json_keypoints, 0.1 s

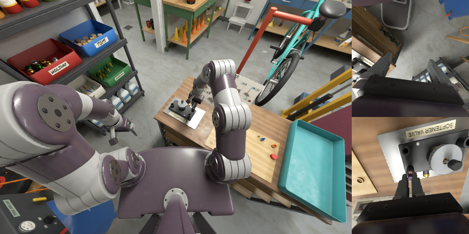R 504 -153 120, -1 1 -100, 57 82 0, 13. L 235 248 280, 0 0 -100, 0 100 0, 94. Base. Camera 7 -2 855, 48 -1 -88, -3 -100 0
{"right": {"points": [505.3, -154.1, 239.7, 495.1, -166.8, 119.7, 513.9, -139.7, 119.7]}, "left": {"points": [235.5, 248.0, 400.5, 235.5, 304.9, 280.4, 235.4, 190.9, 280.5]}, "base": [0.0, 0.0, 0.000]}

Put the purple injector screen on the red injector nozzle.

{"right": {"points": [506.2, -154.9, 229.8, 496.9, -166.4, 109.8, 513.9, -141.7, 109.8]}, "left": {"points": [235.6, 247.8, 400.4, 235.7, 304.8, 280.4, 235.6, 190.8, 280.4]}, "base": [-0.1, 0.0, 0.000]}
